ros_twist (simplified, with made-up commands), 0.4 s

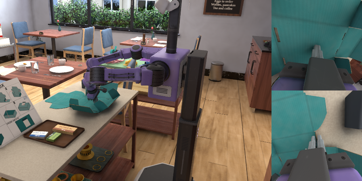R 693 -80 65, 24 2 -97, 6 -100 0, 9. L 546 42 16, 3 -41 -91, 4 -91 42, 0. Base. Camera -261 1392 722, 33 -87 -36, -93 -37 3

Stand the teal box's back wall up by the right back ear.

right_twist: {linear: {x: 0.001, y: -0.001, z: 0.000}, angular: {x: 0.01, y: 0.00, z: 0.00}}
right_gripper: {position: 0.001}
left_twist: {linear: {x: 0.000, y: 0.000, z: 0.000}, angular: {x: 0.00, y: 0.00, z: 0.00}}
left_gripper: {position: 0.000}
cmd_vel: {linear: {x: 0.000, y: 0.000}, angular: {z: 0.000}}
